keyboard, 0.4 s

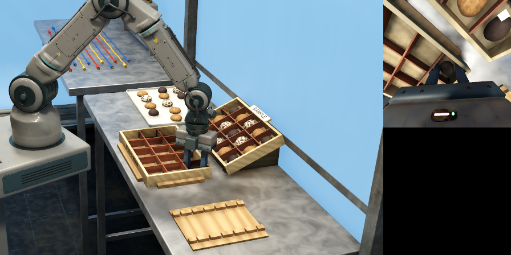R 45 826 1549, 1 100 0, 91 -1 -41, 38. Base. Camera 1706, 2 41 91, 100 -4 0

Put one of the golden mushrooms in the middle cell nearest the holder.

> r18 w1
